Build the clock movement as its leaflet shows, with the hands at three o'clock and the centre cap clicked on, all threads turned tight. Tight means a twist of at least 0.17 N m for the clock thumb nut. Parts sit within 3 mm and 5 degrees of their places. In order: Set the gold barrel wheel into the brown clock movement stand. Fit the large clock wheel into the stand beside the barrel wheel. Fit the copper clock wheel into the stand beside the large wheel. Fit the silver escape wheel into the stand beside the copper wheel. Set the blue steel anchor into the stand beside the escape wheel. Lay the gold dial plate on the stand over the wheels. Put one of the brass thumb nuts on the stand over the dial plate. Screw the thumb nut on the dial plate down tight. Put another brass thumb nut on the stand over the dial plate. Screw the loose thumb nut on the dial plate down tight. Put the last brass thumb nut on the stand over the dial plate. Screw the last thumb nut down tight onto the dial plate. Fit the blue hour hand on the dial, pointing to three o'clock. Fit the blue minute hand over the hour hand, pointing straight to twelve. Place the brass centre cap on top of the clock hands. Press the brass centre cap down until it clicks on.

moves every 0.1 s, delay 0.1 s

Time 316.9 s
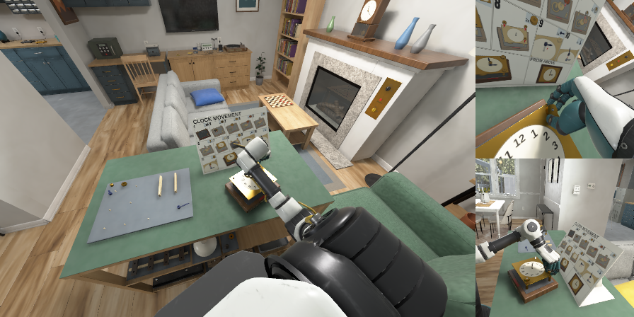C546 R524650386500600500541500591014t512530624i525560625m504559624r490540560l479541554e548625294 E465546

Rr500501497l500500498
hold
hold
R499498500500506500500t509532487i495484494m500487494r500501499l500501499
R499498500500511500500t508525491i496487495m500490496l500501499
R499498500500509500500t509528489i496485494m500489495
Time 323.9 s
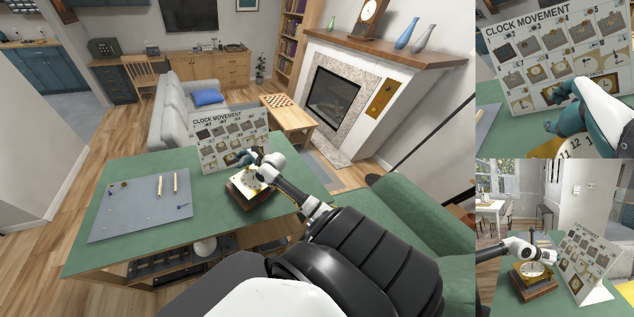C546 R499646384424565504506500600038t515520624i524573625m506573625r490540566l479539560e574617286 E465546

B511521518
B517533529
B522542537
B526550545
R497500500500500500500 B528554549
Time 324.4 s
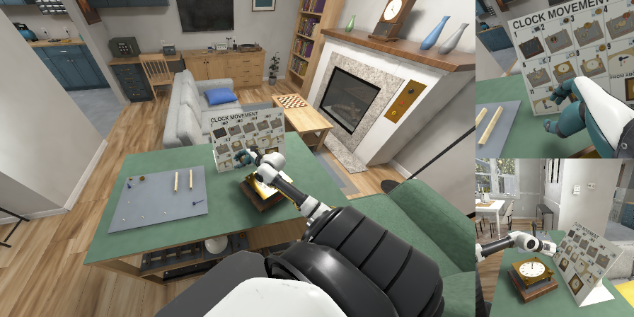C546 R498646383424565504506500600038t515520624i524573625m506573625r490540566l479539560e568618287 E465546

B529557551
B528556550
R502498499 B527554548
B525549543
B520539535
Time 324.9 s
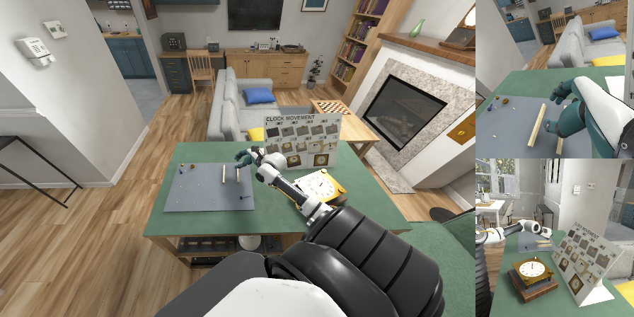C546 R500646383424565504506500600038t515520624i524573625m506573625r490540566l479539560e572617287 E465546

B515530527
B510519518
hold
hold
hold
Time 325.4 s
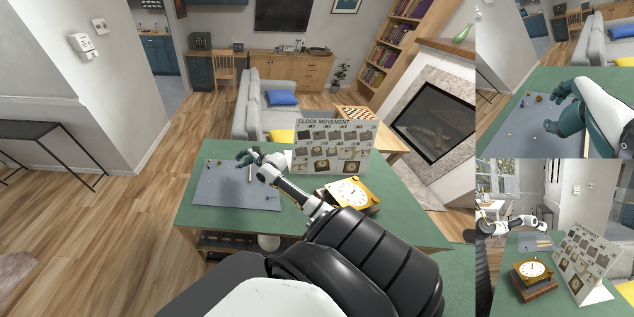C546 R501646384424565505506500600038t515520624i524573625m506573625r490540566l479539560e578616286 E465546

hold
hold
hold
hold
hold
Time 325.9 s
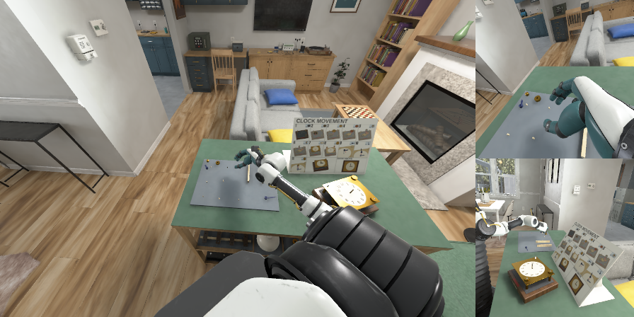C546 R499646383424564504506500600038t515520624i524573625m506573625r490540566l479539560e574617286 E465546

hold
R495500503500499496500
R488502507501497491500
R478505514502495483500
R471508520502494476500
